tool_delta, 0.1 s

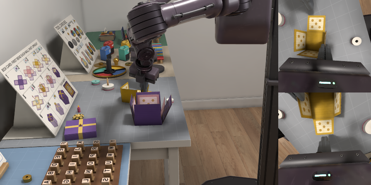R -10 503 1443, -6 99 -12, -91 0 41, 0. L -11 510 1309, -5 92 40, 89 22 -40, 1. Base. Camera 568, -2 37 93, 100 6 0

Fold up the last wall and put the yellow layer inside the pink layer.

R489499518500490501500 L500507500513500505499 B500500500
